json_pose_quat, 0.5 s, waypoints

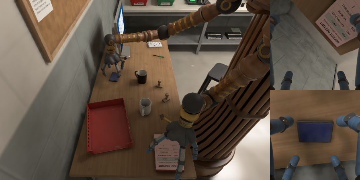R 797 -281 812, 0 0 -100, 82 57 0, 134, tips 0 -77 179, 77 0 179, 0 77 179, -77 0 179. L 431 450 919, 19 32 -93, 2 -95 -32, 195, tips 0 110 179, 110 0 179, 0 -110 179, -110 0 179. Camera 588 765 1670, 2 -69 -72, -100 -2 -1
{"right": {"position": [0.797, -0.281, 0.812], "rotation": [0.001, 0.462, 0.887, 0.000], "gripper": 0.134, "thumb": [0.000, -0.077, 0.179], "index": [0.077, 0.000, 0.179], "middle": [0.000, 0.077, 0.179], "ring": [-0.077, 0.000, 0.179]}, "left": {"position": [0.431, 0.450, 0.919], "rotation": [0.163, -0.982, 0.004, -0.094], "gripper": 0.195, "thumb": [0.000, 0.110, 0.179], "index": [0.110, 0.000, 0.179], "middle": [0.000, -0.110, 0.179], "ring": [-0.110, 0.000, 0.179]}}

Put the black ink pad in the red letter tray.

{"right": {"position": [0.796, -0.280, 0.757]}, "left": {"position": [0.431, 0.451, 0.919]}}
